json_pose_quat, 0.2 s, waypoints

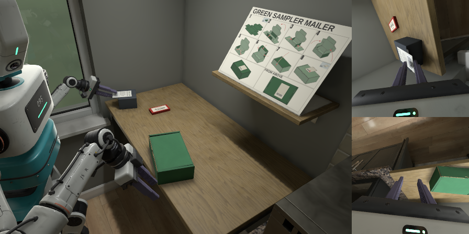R 497 -235 148, 53 -1 -85, 2 100 0, 50. L 328 569 84, 80 32 -51, -53 -1 -84, 23. Base. Camera 469 -744 775, 16 81 -56, 98 -17 2
{"right": {"position": [0.497, -0.235, 0.148], "rotation": [0.275, 0.010, 0.961, -0.003], "gripper": 0.050}, "left": {"position": [0.328, 0.569, 0.084], "rotation": [0.434, -0.671, 0.552, -0.237], "gripper": 0.023}, "base": [0.000, 0.000, 0.000]}

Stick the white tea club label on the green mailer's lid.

{"left": {"position": [0.327, 0.569, 0.084], "rotation": [0.435, -0.670, 0.552, -0.238], "gripper": 0.000}}
